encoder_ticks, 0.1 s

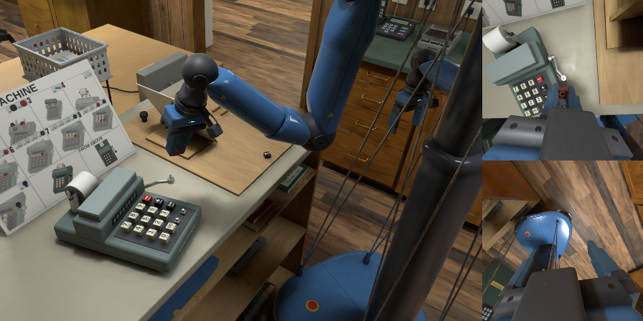R joints -1 -37 131 0 -94 0, 210 -214 875, 0 0 -100, 0 -100 0, 94. L joints 72 0 129 9 -112 -59, 227 559 1021, 23 22 -95, 16 -97 -19, 18. Torso joints 760. Base. Camera -570 818 1636, 69 -38 -62, -46 -89 3
2042,1625,3542,2048,977,2053,94,2866,2052,3513,2152,770,1375,18,760,0,0,2048

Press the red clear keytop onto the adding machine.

2041,1625,3542,2047,977,2054,94,2945,2068,3438,2141,774,1457,0,760,0,0,2048
